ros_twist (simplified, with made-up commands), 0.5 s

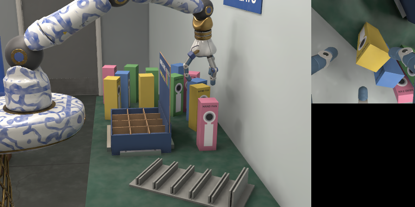R 667 121 212, 10 14 -99, -30 95 10, 91, tips 0 -54 147, 46 27 147, -47 27 147. Base. Camera 244 -1251 569, 17 94 -31, 98 -17 0

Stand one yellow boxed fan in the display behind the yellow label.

twist: {linear: {x: -0.009, y: 0.028, z: -0.024}, angular: {x: 0.01, y: 0.00, z: -0.03}}
gripper: {position: 0.092}
thumb: {thumb_x: 0.000, thumb_y: 0.000, thumb_z: 0.000}
index: {index_x: 0.000, index_y: 0.000, index_z: 0.000}
middle: {middle_x: 0.000, middle_y: 0.000, middle_z: 0.000}
cmd_vel: {linear: {x: 0.000, y: 0.000}, angular: {z: 0.000}}
